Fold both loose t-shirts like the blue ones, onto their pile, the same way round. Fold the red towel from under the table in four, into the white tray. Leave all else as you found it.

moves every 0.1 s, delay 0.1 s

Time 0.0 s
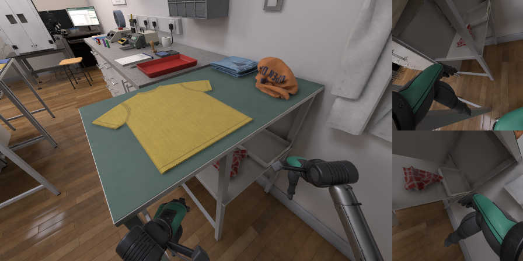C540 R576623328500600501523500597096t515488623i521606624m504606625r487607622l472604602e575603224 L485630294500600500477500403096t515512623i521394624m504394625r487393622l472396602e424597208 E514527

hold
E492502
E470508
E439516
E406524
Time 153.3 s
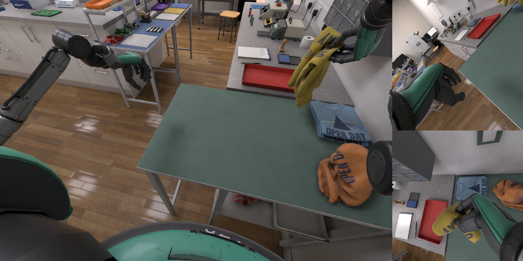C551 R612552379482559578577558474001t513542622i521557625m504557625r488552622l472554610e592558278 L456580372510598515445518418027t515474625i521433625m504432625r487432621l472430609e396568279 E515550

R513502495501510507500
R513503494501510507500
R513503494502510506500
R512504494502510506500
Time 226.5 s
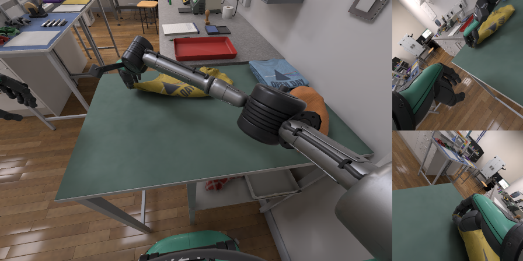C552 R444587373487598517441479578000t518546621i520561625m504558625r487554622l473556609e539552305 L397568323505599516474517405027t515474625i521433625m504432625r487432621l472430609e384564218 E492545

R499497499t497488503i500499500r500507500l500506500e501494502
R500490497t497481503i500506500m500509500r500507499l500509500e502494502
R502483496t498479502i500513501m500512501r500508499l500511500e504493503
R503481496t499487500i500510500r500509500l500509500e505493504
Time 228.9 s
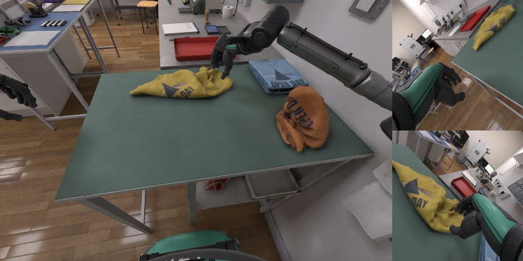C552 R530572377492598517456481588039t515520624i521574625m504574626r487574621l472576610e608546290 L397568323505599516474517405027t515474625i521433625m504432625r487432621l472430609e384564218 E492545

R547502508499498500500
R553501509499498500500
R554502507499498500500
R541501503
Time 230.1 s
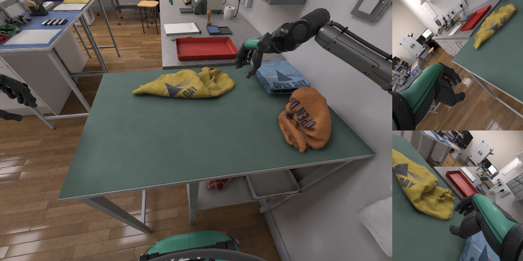C551 R547572380491598516452482586039t515520624i521574625m504574626r487574621l472576610e615545285 L398569323505598517474517405027t515474625i521433625m504432625r487432621l472430609e387564219 E492545

R503501499
R507502501
hold
R509501501
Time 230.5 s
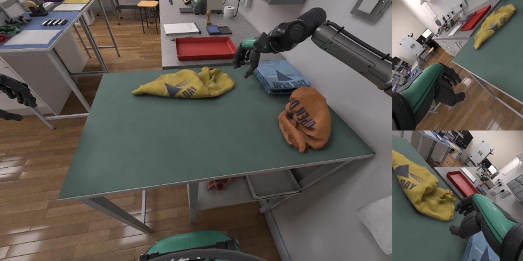C551 R545572380491598516452482586039t515520624i521574625m504574626r487574621l472576610e614546286 L398569323505598517474517405027t515474625i521433625m504432625r487432621l472430609e386564219 E492545

Re497512499
Re492522500
R507503500e489527501
Re487527501
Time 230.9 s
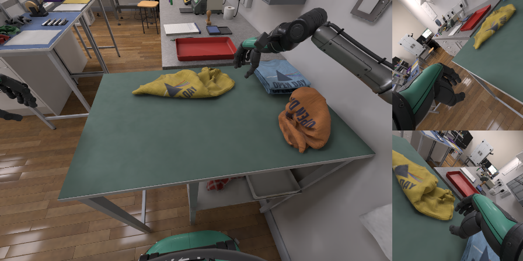C551 R546572380491598516452482586039t515520624i521574625m504574626r487574621l472576610e612550286 L398569323505598517474517405027t515474625i521433625m504432625r487432621l472430609e386564219 E492545

R503502501e484528501
Re480528502
Re477529502
Re474528502
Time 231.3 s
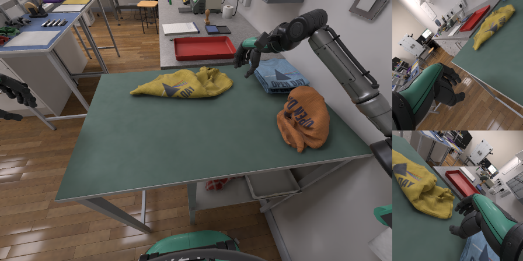C552 R545573380490598516452481586039t515520624i521574625m504574626r487574621l472576610e601565286 L397568323504599516474517405027t515474625i521433625m504432625r487432621l472430609e384564218 E492545

Re472526502
Re469524502
Re468521502
hold
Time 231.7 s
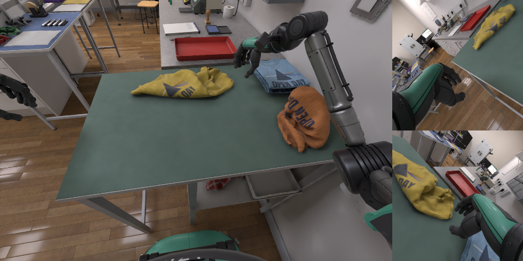C552 R546573380490598516453481586039t515520624i521574625m504574626r487574621l472576610e588576287 L397568323504599516474517405027t515474625i521433625m504432625r487432621l472430609e384564218 E492545

hold
hold
hold
R500498500 L500498500
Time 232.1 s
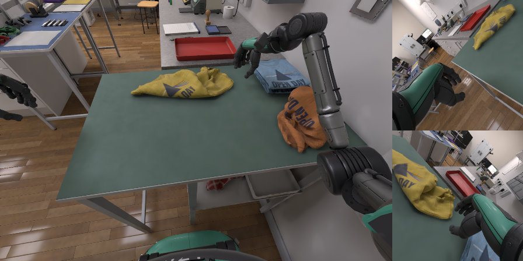C552 R546573380491598516452482586039t515520624i521574625m504574626r487574621l472576610e587577287 L397568323505599516474517405027t515474625i521433625m504432625r487432621l472430609e384564218 E492545

R500493500e499494500 L500493500e501497501
R500486499e500485498 L500486499e502490501
R500478499e502476497 L500479499501500500500e502482499
R500474498e503472498 L501475499e501478500
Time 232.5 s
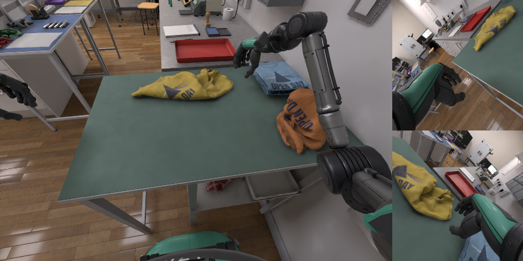C551 R545572381491598516452482586039t515520624i521574625m504574626r487574621l472576610e587576288 L397567323505599517474517405027t515474625i521433625m504432625r487432621l472430609e384565220 E492545

R500474499e502473498 L501474499e500477501
R500477500e501475498 L500477500e500478501
R500480501e501477497 L500480501e501479500
R500482501e500478497 L500481500e501480499
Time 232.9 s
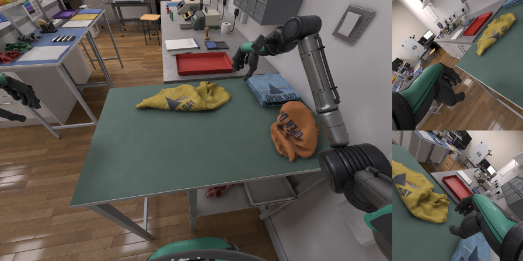C549 R545571384491598516452481586039t515520624i521574625m504574626r487574621l472576610e587573291 L397567327505598517474518405027t515474625i521433625m504432625r487432621l472430609e384564224 E492545

R500482500e500478497 L500482500e501480499
R500481499e501478497 L500481500e501480500
R501482500e501478497 L500481500e501480500
R500484500e500479497 L500483500e501481500
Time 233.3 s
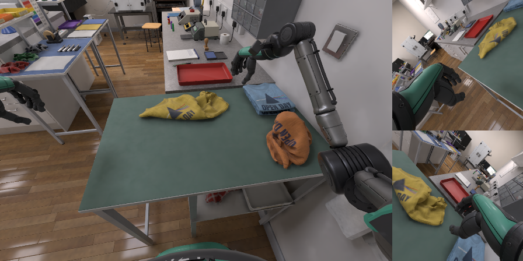C548 R544572387491598516452482586039t515520624i521574625m504574626r487574621l472576610e587574293 L396567330505598517474518405027t515474625i521433625m504432625r487432621l472430609e384566226 E492545

R500484500e500479497 L500484500e502481500
R500488500e501480496 L500487500499500500500e502482499
R500494500e501487497 L500494500e502489499
hold
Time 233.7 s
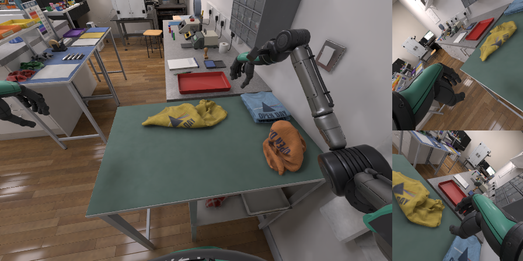C546 R544575389491598516452482586039t515520624i521574625m504574626r487574621l472576610e587574294 L396570332505598517474517405027t515474625i521433625m504432625r487432621l472430609e384567228 E492545

hold
hold
hold
hold
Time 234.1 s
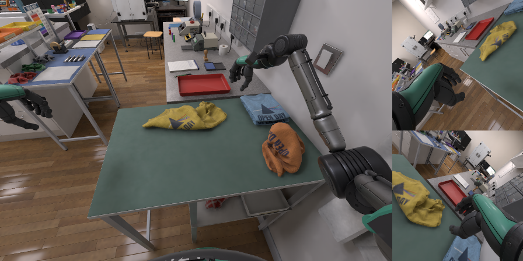C546 R544576389491598516452482586039t515520624i521574625m504574626r487574621l472576610e587574293 L396571332505599516474517405027t515474625i521433625m504432625r487432621l472430609e385567228 E492545

R500502500 L500502500
R500509500e502509501 L500509500e500510501
R500518500e503518502 L500518500e500519501
R500526500499500500500e503524502 L501525501e500525501
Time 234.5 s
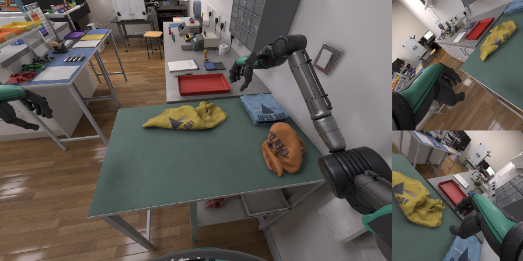C546 R544577390491598516452481586039t515520624i521574625m504574626r487574621l472576610e587575293 L396572332504599517474517405027t515474625i521433625m504432625r487432621l472430609e385568228 E492545

R500525501e502524501 L500524501e501525501
R500523501e502523501 L500523500e501524501
R500519500e503521502 L500519499e500522502
R500517499e503521503 L500517499e499521502
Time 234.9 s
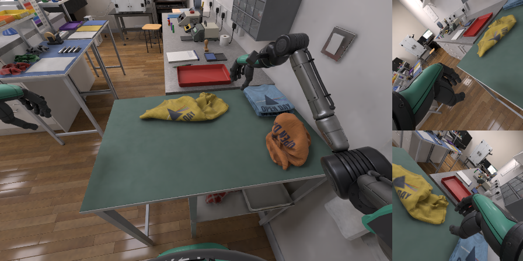C548 R544578387491598515452482586039t515520624i521574625m504574626r487574621l472576610e589575291 L396573330505599516474517405027t515474625i521433625m504432625r487432621l472430609e386569225 E492545

R500519499e503522502 L500519500e500523502
R500518500e503522502 L500519500e500523502
R500513500e503520504 L500514500e499521503
Re503513505 L500506499e499515504
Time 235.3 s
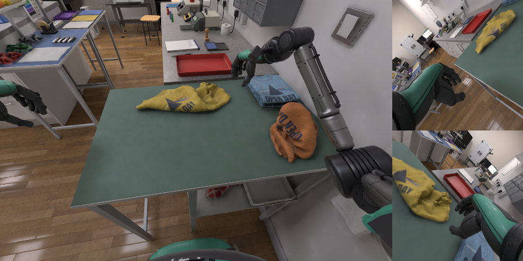C549 R545577384491598515452482586039t515520624i521574625m504574626r487574621l472576610e590574289 L397572327505599516474517405027t515474625i521433625m504432625r487432621l472430609e386569223 E492545

L500499499
hold
hold
hold
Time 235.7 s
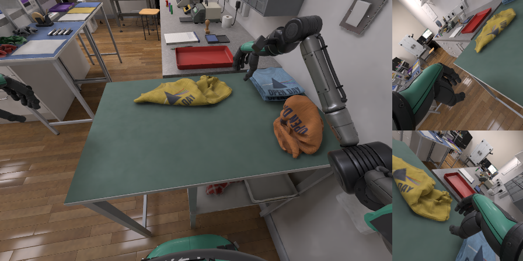C550 R545573382491598516452482586039t515520624i521574625m504574626r487574621l472576610e591573289 L397568325505599516474517405027t515474625i521433625m504432625r487432621l472430609e386568223 E492545

R499502502500499500500t500501500i500499500m500499500
R493507511499496499500t500503500r500497500l500496500
R486511520498492498500t501509499i500496499m500497499
R484514524497491498500t500501500i500499500m500499500r500497500
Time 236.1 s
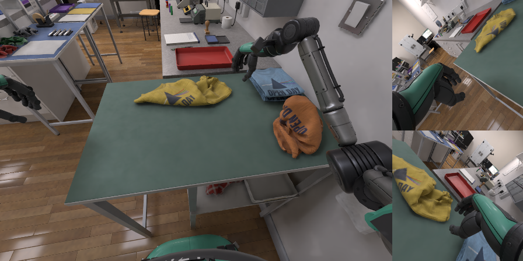C550 R544575384491599515450483585038t515521624i521573625m504573626r487574621l472576610e590572290 L397569325505599516474517405027t515474625i521433625m504432625r487432621l472430609e386568223 E492545

R483515524497491498500t501506499i500496500m500497500
R483514524498491498500t500498500i500499500m500498500
R484513524498491497500t500503500m500499500
R484514524498491497500t500497501
